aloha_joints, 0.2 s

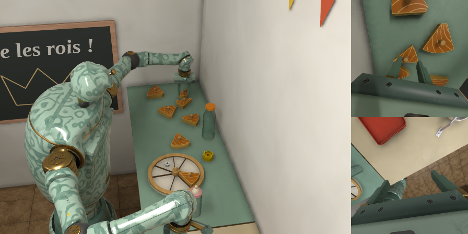R joints 107 63 -78 89 -138 134 157, 522 -409 251, 0 0 -100, 0 -100 0, 110. L joints 56 85 -50 68 -122 101 52, 402 667 96, -1 0 -100, -98 -20 1, 39. Torso joints 242. Base. Camera 602 -1085 1293, -11 78 -61, 99 14 1
[0.971, 1.490, -0.871, 1.195, -2.130, 1.758, 0.912, 0.35, 1.860, 1.101, -1.366, 1.554, -2.405, 2.339, 2.737, 1.00, 0.242, 0.000, 0.000, 0.000]

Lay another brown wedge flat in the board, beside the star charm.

[0.981, 1.443, -0.869, 1.092, -2.162, 1.749, 0.863, 0.35, 1.860, 1.101, -1.366, 1.554, -2.405, 2.339, 2.737, 1.00, 0.242, 0.000, 0.000, 0.000]
